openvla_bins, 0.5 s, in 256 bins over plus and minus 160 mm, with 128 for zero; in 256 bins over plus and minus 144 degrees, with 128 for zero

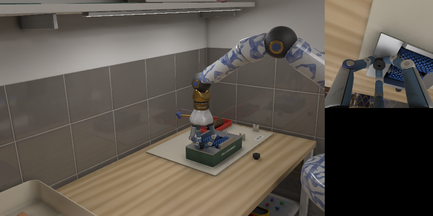R 154 144 1262, 3 96 29, 78 -21 59, 23, tips 0 -19 146, 17 10 146, -17 10 146. Base. Camera 586, -4 -96 -28

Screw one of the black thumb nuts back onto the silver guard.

127 128 128 130 182 145 15 128 128 128 128 127 127 127 127 128 128 128 128
